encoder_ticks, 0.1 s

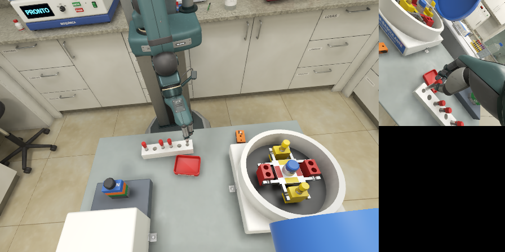R joints -6 30 132 -19 -2, 517 66 130, 0 -2 -100, 99 14 0, 9, tips 15 35 124, 24 57 126, 7 59 125. Torso joints 708. Base. Camera 900 64 669, -60 2 -80, 15 99 -8
1975,2395,3547,1828,2025,9,15,35,124,24,57,126,7,59,125,708,0,0,2048

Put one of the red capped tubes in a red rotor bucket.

1951,2328,3514,1930,2027,0,16,42,122,23,53,125,7,57,124,708,0,0,2048
